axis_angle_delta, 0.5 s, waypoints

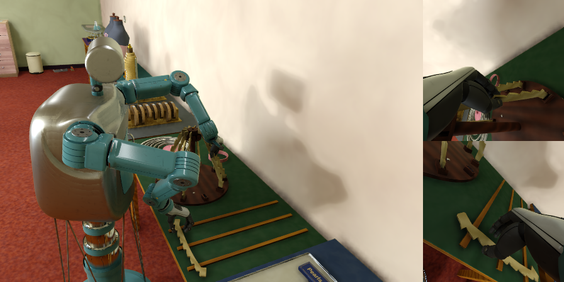R 333 -42 40, -1 -3 -100, 96 26 -2, 32, tips 15 23 125, 21 70 125, 4 70 125. L 494 290 209, -17 21 -96, -58 -81 -7, 4, tips 16 -36 124, 21 -55 126, 5 -55 125. Base. Camera 341 -1077 950, 9 89 -44, 100 -8 4

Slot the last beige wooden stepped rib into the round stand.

right position: 0.0 -0.1 -2.2; rotation: -0.94 0.31 0.11 2.0; gripper: 2.6; thumb: 0.0 0.5 0.0; index: 0.0 -0.3 0.0; middle: 0.0 -0.3 0.0
left position: 0.0 0.1 -1.7; rotation: 0.56 -0.22 -0.80 0.5; gripper: 0.0; thumb: 0.0 -0.2 -0.1; index: 0.0 0.2 -0.1; middle: 0.0 0.0 0.0
base: 0.0 0.0 0.0
